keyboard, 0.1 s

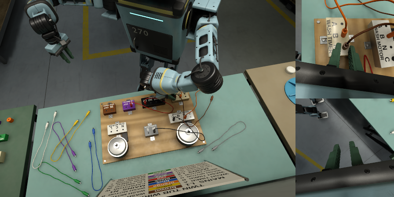R -449 677 620, 14 99 -6, -39 0 -92, 23. L 106 866 480, 66 75 -7, -11 0 -99, 19. Base. Camera 916, -4 88 48, 100 5 0

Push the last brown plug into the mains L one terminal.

L> a9 r17 w1
